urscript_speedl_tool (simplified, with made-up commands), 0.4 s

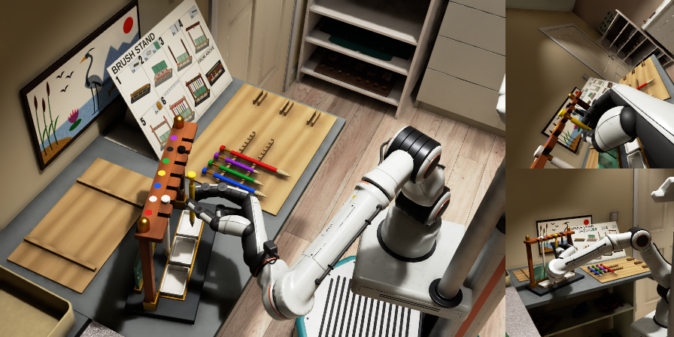R -54 1024 866, -94 -1 35, 35 0 94, 5, tips 21 53 176, 33 80 178, 9 80 177, -14 60 80, -31 59 72. Base. Camera 2159, 5 73 69, 100 -7 0

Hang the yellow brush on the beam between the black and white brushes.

speedl(in_tool([-0.001, 0.001, 0.007, 0.01, 0.00, 0.02]), a=5)
rq_move(255)
set_thumb([0.000, 0.000, 0.000])
set_index([0.000, 0.000, 0.000])
set_middle([0.000, 0.000, 0.000])
set_ring([0.000, 0.000, 0.000])
set_little([0.000, 0.000, 0.000])
set_base([0.000, 0.000, 0.000])
